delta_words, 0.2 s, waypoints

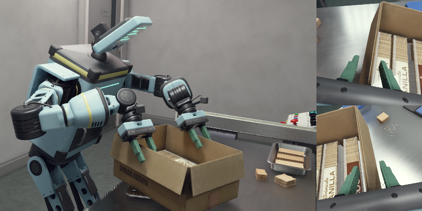R -4 421 1114, 44 72 -53, -76 -1 -65, 45. L 192 418 1278, 46 72 -52, -76 2 -65, 45. Camera 575, 1 22 98, 100 -6 0

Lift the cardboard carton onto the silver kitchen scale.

R up 8 tipnear 1 tipright 1 open 3 L up 7 away 1 tipnear 1 open 2
